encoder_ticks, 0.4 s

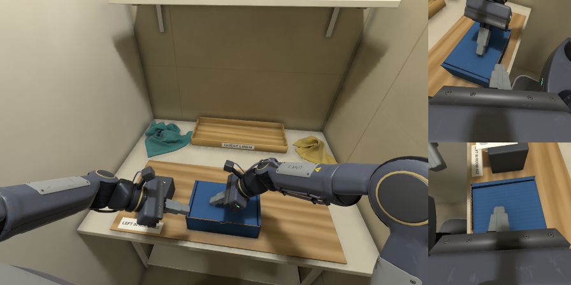R joints -28 42 -4 99 -138 -40 -102, 428 124 102, -6 69 -72, 100 9 0, 0. L joints -19 -5 -45 131 42 55 59, 337 186 164, 33 -75 -58, -91 -41 0, 0. Torso joints 438. Base. Camera 54 24 663, 75 20 -63, 26 -97 0
1725,2524,2008,3174,483,1597,888,0,1828,1990,1538,3536,2523,2677,2723,0,438,0,0,2048

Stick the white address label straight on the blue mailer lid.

1709,2498,1990,3172,467,1580,921,0,1843,1977,1530,3537,2484,2644,2683,40,438,0,0,2048
